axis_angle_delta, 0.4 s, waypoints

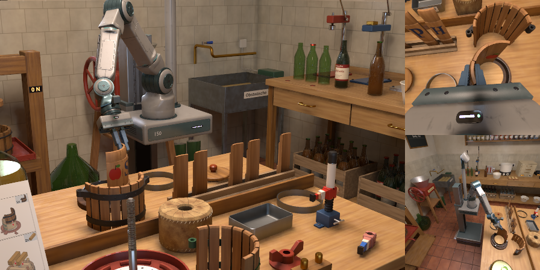R 482 -374 175, 63 -1 -78, -2 -100 0, 12. Base. Camera 1958 -1068 681, -79 55 -27, 57 82 0

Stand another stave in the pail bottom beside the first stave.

position: 0.0 0.0 0.0; gripper: 3.0
